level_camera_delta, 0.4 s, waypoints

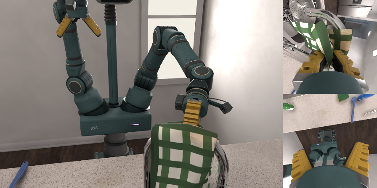R -212 104 835, 0 100 0, -98 0 -19, 87. L 128 301 543, -31 42 -85, -14 -91 -40, 3. Camera 625, 0 35 94, 100 0 0

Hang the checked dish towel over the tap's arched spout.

R500500500 L497513492500500500501
